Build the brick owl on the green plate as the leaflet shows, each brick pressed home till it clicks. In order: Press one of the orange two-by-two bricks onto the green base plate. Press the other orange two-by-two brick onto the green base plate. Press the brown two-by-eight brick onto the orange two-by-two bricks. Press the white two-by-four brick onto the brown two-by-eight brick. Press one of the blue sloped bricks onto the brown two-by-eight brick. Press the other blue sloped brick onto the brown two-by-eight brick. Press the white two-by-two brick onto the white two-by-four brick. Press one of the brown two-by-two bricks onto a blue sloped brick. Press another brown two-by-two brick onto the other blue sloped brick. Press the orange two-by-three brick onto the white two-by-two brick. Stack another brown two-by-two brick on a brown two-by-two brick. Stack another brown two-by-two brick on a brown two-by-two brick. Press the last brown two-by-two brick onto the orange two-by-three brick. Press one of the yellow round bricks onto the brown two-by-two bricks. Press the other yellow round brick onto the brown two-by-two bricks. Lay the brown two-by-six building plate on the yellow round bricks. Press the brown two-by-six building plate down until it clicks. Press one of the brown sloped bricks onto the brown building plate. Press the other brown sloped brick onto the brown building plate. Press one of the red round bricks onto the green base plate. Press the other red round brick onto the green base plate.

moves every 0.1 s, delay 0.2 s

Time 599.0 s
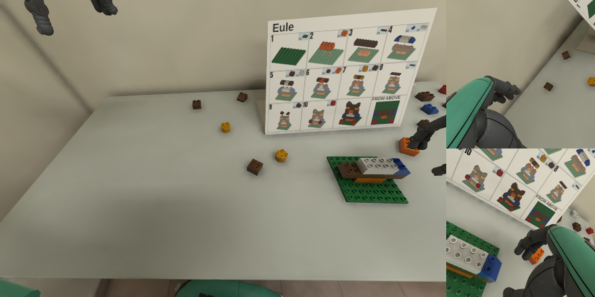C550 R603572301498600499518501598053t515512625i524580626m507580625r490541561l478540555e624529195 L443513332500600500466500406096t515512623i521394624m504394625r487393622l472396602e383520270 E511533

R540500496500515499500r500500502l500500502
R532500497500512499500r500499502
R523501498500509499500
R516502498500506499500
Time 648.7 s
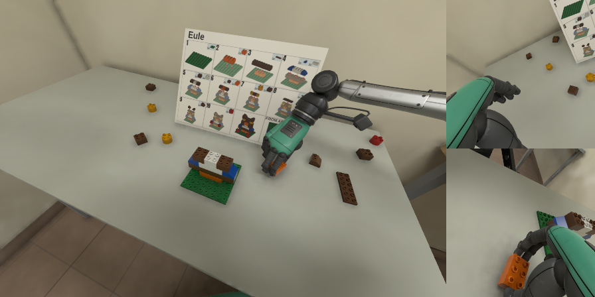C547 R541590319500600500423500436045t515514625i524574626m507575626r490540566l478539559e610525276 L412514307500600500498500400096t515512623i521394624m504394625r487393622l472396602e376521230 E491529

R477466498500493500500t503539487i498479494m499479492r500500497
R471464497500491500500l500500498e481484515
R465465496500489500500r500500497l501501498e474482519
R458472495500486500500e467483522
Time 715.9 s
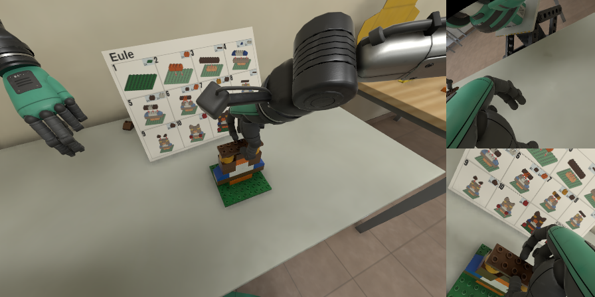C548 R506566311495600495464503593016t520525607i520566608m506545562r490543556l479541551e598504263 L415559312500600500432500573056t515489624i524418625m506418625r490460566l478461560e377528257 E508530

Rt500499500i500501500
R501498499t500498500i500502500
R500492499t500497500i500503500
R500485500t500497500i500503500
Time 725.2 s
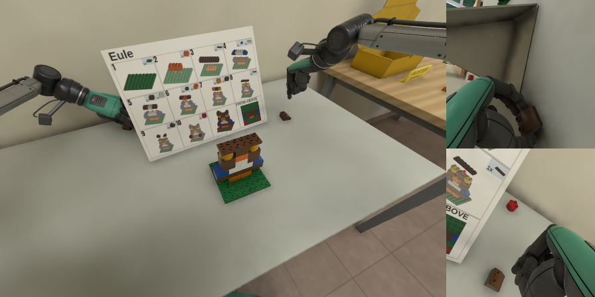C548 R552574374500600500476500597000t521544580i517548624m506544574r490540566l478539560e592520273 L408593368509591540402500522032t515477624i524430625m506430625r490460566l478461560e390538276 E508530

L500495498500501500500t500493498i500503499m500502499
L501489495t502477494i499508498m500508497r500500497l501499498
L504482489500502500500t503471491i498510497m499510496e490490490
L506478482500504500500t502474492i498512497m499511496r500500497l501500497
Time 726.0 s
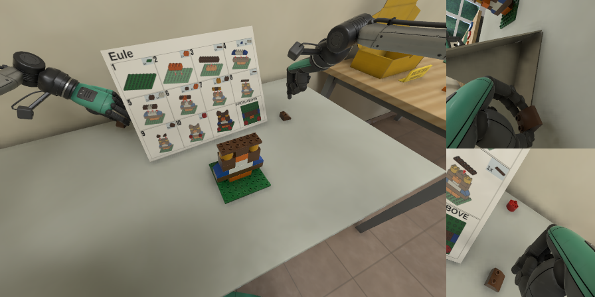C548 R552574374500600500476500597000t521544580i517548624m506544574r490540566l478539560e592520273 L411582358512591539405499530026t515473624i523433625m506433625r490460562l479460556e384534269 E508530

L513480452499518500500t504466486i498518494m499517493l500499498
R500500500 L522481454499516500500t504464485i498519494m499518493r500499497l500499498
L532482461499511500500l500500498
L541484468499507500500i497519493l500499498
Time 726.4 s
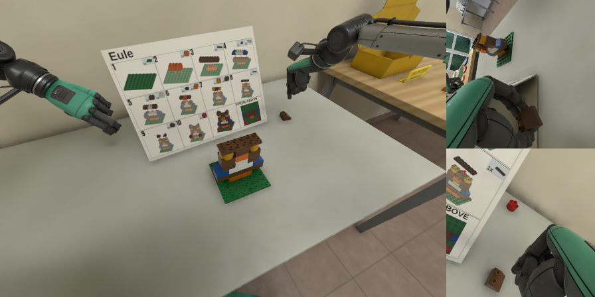C548 R552574374500600500476500597000t521544580i517548624m506544574r490540566l478539560e593520273 L414574341520591536413500549026t515474624i523433625m506433625r490460559l479460554e377532257 E508530

L547485475m499518492r499499499
L550485480500502499500
L551484483500502499500
L552484485499503499500r500498499e505495514
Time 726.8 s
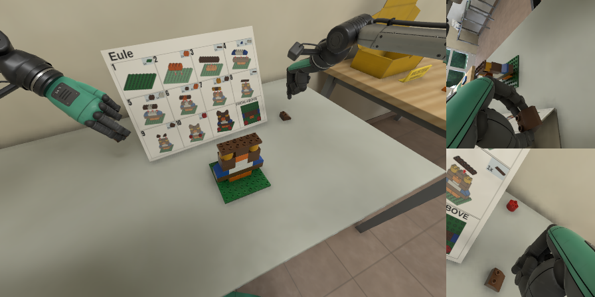C548 R552574374500600500476500597000t521544580i517548624m506544574r490540566l478539560e592520273 L433566326523591533419499559026t515474624i523433625m506433625r490459556l478458551e374531251 E508530

L552483487499506499500e509492521
L551482489500508499500
L551482490500511500500
L551482491500514500500t503471489i499515495m499514494l500500499
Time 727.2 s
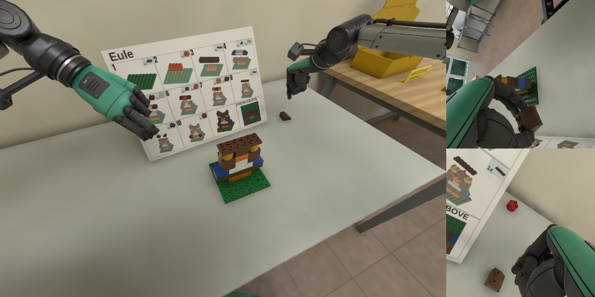C548 R552574374500600500476500597000t521544580i517548624m506544574r490540566l478539560e592520273 L455559320526591531423500564026t515474624i523433625m506433625r490457556l478458551e377530257 E508530

L551483492500517499500t502474491i499513496m499512495
L552486492500518499500e533490539
L553492493500518500500m500512495e538490538
L554497494500516500500e540494535
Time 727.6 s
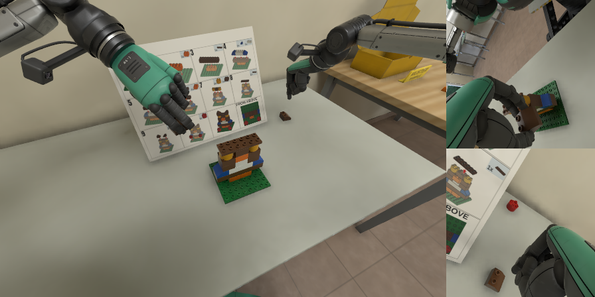C548 R552574374500600500476500597000t521544580i517548624m506544574r490540566l478539560e592520273 L477552316532591525439500579026t515474624i523433625m506433625r490457556l478458550e386527272 E508530

L552503495500513499500e540497530
L548509497500510499500t503471489i498515495m500514494e538500525
L540511498501507499500t503467487i498517494m499516493
L532512498501505500500t504464485i498519493m499518492
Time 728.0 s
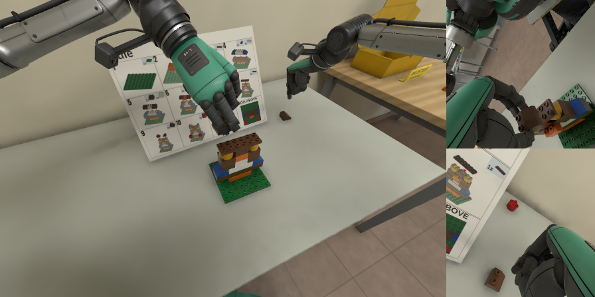C548 R552574374500600500476500597000t521544580i517548624m506544574r490540566l478539560e592520273 L497551313536592517456500590026t515474624i523433625m506433625r490457555l478458550e403524287 E508530

L522510498
L514509499500501499500t502471489i499515495m500514494
L507506499t502474491i499513496m500512495
Li498513496
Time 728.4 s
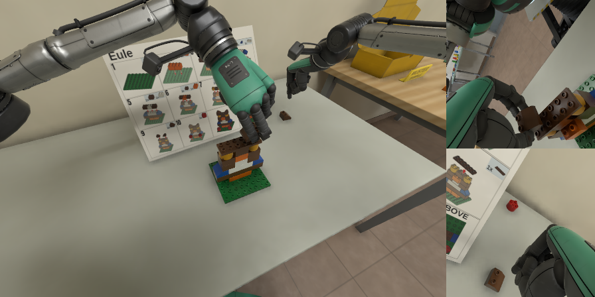C548 R552574374500600500476500597000t521544580i517548624m506544574r490540566l478539560e592520273 L513556312537592515463500593026t515474624i524433625m506433625r490457555l478458550e415525294 E508530

hold
L499499500
hold
hold
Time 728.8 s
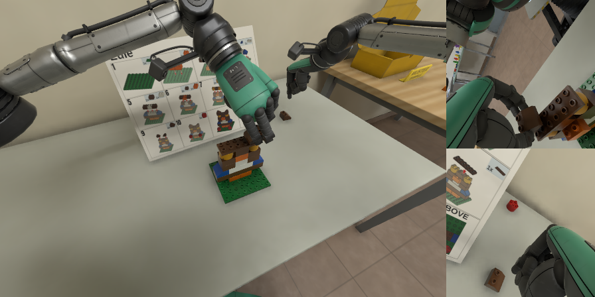C548 R552574374500600500476500597000t521544580i517548624m506544574r490540566l478539560e592520273 L514557312538591515464500593026t515474624i524433625m507433625r490457555l478458550e416526294 E508530

L500502505499499501500
L501504508498499501500
L501504506
L501502502
L500502500
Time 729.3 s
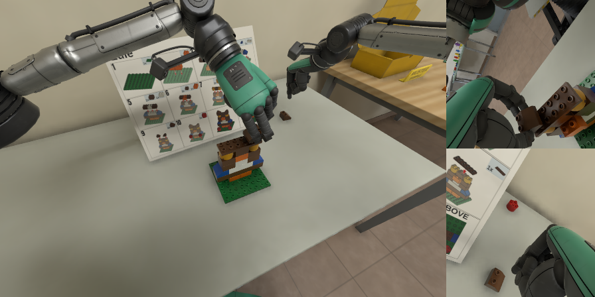C548 R552574374500600500476500597000t521544580i517548624m506544574r490540566l478539560e592520273 L514558314537592514463501593026t515474624i524433625m507433625r490457555l478458550e417526295 E508530

L500502499
L499502499
L498501500
L500500501e499497499
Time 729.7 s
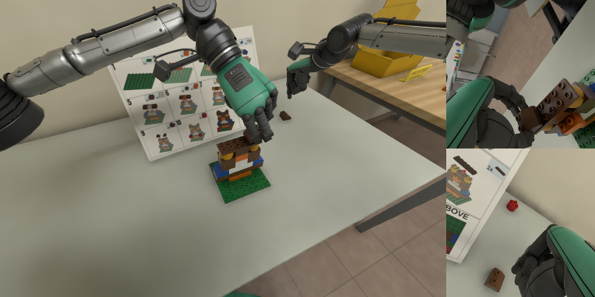C548 R552574374500600500476500597000t521544580i517548624m506544574r490540566l478539560e592520273 L514559315537592513463502593026t515474624i524433625m507433625r490457555l478458550e418527295 E508530

L502500502t504471489i498515495m499515494
L502501500t504467487i498517494m498517493
L500502497t503474492i499513496m499513495
L499506498t503473491i498514496m499514495
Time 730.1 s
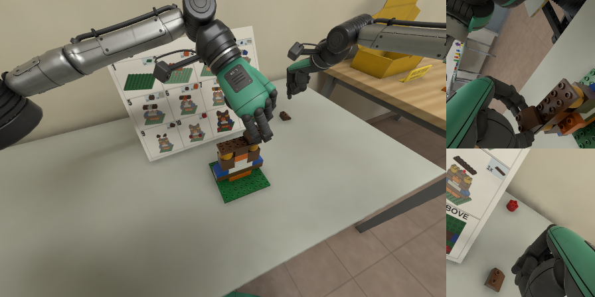C548 R552574374500600500476500597000t521544580i517548624m506544574r490540566l478539560e592520273 L514560315537592513463502593026t515474624i524433625m507433625r490457555l478458550e418526295 E508530

L499510499t504469488i498516495m500515494
L499510500t505465486i498517494m499517493
Lt506464485i498518494m499518492
hold
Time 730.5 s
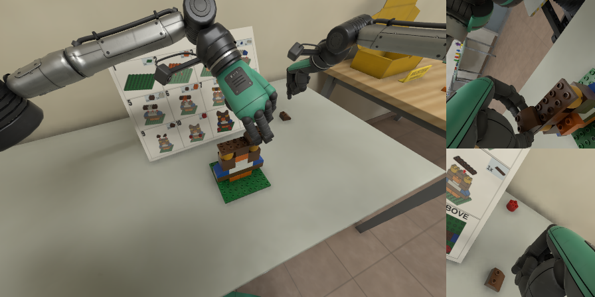C548 R552574374500600500476500597000t521544580i517548624m506544574r490540566l478539560e592520273 L514560315538592514463501593026t514474624i523434625m506433625r490457555l478458550e417527295 E508530

Lm500517493
Ri500501500
Rt500500508i499509502m500500504
Rt498491530i499525505m499505523
Rt496467543i502545503m499528544
Rt495449532i505545499m500551542l501500500 L500507500500500501500
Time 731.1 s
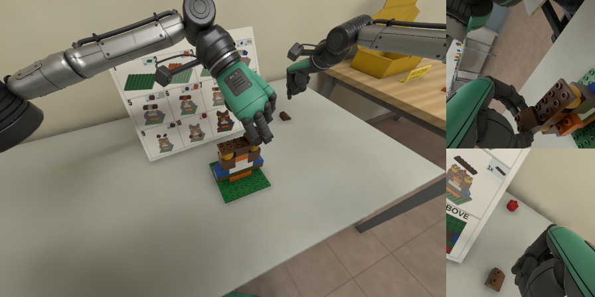C548 R552574374500600500476500597000t521544582i517548625m506544575r490540566l478539560e592520274 L514561315538591514462502593025t514474624i523434625m506433624r490457555l478458550e417527295 E508530

Rt497456513m501550524
Rt498474499i505519495m501534506
Rt499489498i503512497m501517501
Rm500508500
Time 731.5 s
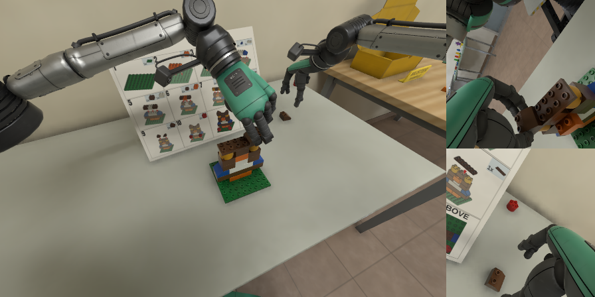C548 R552574374500600500476500597078t516498625i521594627m505590625r490540566l478539560e592520274 L514561315538591514462501593025t514474624i523434625m506433624r490457555l478458550e417527295 E508530

hold
Rt500507502i500497501m500498500 L500506500t505472490i499514496m499513495
Rt500513502i500490501m500492500 L500503500t502490498i500505499m500505499
Rt500515501i500487501m500488500 L500500500t500501500i500499500m500499500
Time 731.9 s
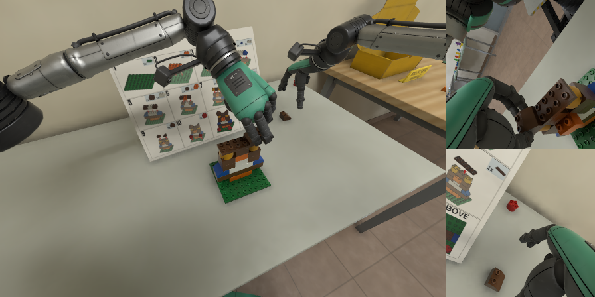C548 R552574374500600500476500597096t515488623i524606624m506606626r490540566l478539560e592520274 L514561315538591514462501593025t514474624i523434625m506433624r490457555l478458550e417527295 E508530

R500502500t500511500i500489500m500489500 L500499501t500501500i500499500
R500505500t500508499i500490499m500489499 L500498501t500501500i500498500m500498500
R500508500t500504500i500491500m500489500 L500491500t500502500i500498500m500498500
R500510500t500505500i500496500m500495500 L498483499t500506500i500494500m500495500r500501501l500501501
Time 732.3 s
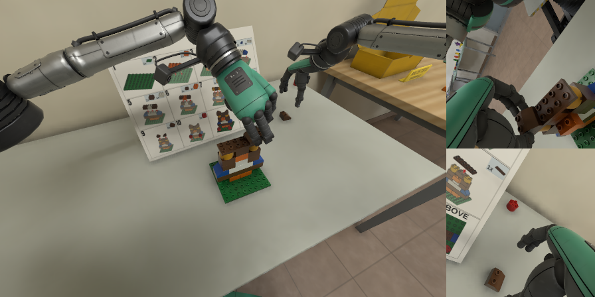C548 R552574374500600500476500597075t515503625i524592626m506595626r490540566l478539560e592520273 L514561315537592514462501593030t514476624i524432625m506431625r490457555l478458550e417527295 E508530

R500511499i500497500m500495500 L490477498499498502500t501510500i500489500m500489500r500501502l500501503e496486497
R500511499t500508500i500496500r500500499l501501499 L480477496498496504500t501510500i500489500m500489500r500502506l501502506
R499510500t500501500i500499500m500498500l501500500 L466485494497494506500i500494500m500494500r500501504l501500504
R499509500t500507500i500496500m500496500 L454497493496492508500m500498500r500501506l501500502
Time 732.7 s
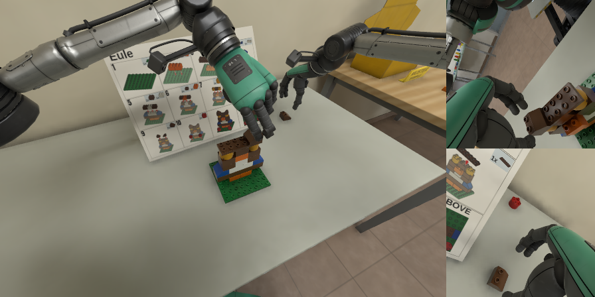C548 R552578374500600500476500597061t515509625i523584626m506586625r490540566l478539560e593522273 L513556315537592514462501593038t514480624i524427625m506427625r490457556l478459551e417524294 E508530

R499507500t500498500i500501500m501500500 L448505493495491509500r500501505l500500502e465498480
R500506500 L448508493495491510500
R500505499m500501500 L448507493495491510500
R500504499 L449508493494491510500t500499500r500500501l500500502
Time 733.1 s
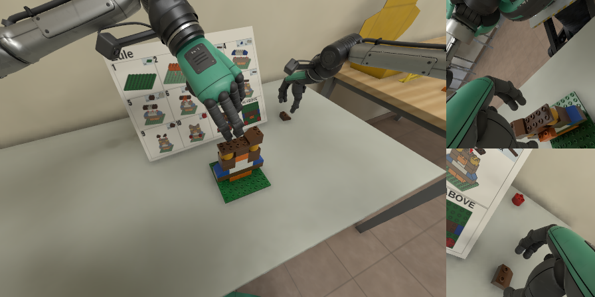C548 R552582374500600500476500597051t515515625i523580626m506581625r490540566l479539559e593523274 L494552312525596512451501587054t515488624i524419625m506419625r490459564l478460556e404522288 E508530

L450508494494492509500e473504476
L453508494494492508500e477502477
L460506495495493507500l501501501
L467505496496494506500
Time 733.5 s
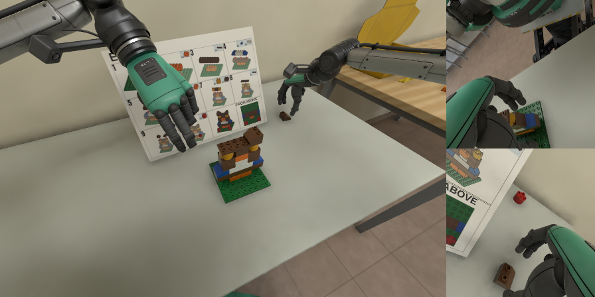C548 R552584374500600500476500597056t515511625i524582626m506583625r490540566l479539559e593524274 L472556309510599507440500580054t515488624i524419625m506419625r490460566l478460559e392524278 E508530

R501500500 L476505497497496504500
L485504498497497503500
R500500500 L493502499
hold
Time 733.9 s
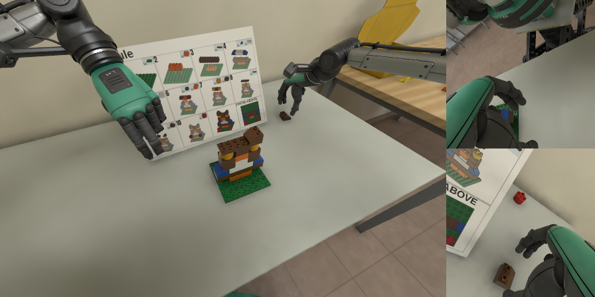C548 R552584374500600500476500597056t515511625i524582626m506583625r490540566l479539559e593524274 L458558307502600502433500575054t515488624i524419625m506419625r490460566l479461560e385525270 E508530

hold
R499506499t500503500i500497500m500497500
R499512498t500505500i500495500m500495500
R499515498500499500500t500505500i500495500m500495500
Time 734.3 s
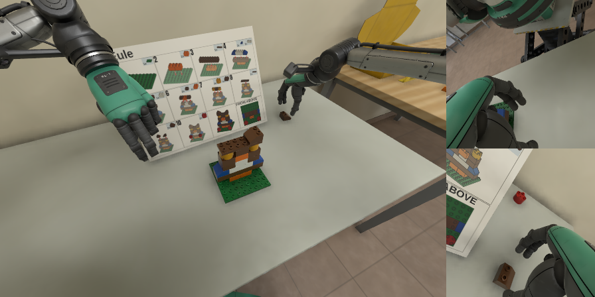C548 R552584374500600500476500597056t515511625i524582626m506583625r490540566l479539559e593524274 L455559307500600500432500573054t515488624i524419625m506419625r490460566l479461560e384526269 E508530

R500513499t500504500i500495500m500495500
R500511500t500504500i500495500m500495500
R500507500t500504500i500495500m500495500
R500504500t500504500i500495500m500495500
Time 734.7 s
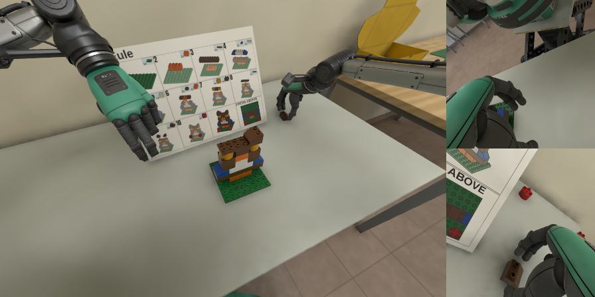C548 R552590374500600500475500597044t515517625i523576626m506576625r490540566l479539559e593527274 L455559307500600500432500573054t515488624i524419625m506419625r490460566l479461560e384526269 E508530

R500502499t500505500i500495500m500495500
Rt500505500i500494500m500495500
Rt500505500i500494500m500495500
R500500500t500502500i500494500m500495500
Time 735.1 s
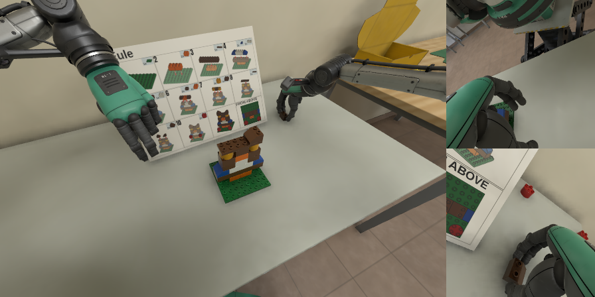C548 R552592374500600500475500597032t515522625i523569626m506569625r490540566l479539559e592528274 L455559307500600500432500573054t515488624i524419625m506419625r490460566l479461560e384526269 E508530

R500499500t500508498i500496499m500497499
R498495498t502523493i499491496m500492496r500501498l500501498
R496489494t504536486i498485494m499486493r500500497l500500497e503490497
R493482489t504538484i497481493m499483492r500500497l501500497e506485494
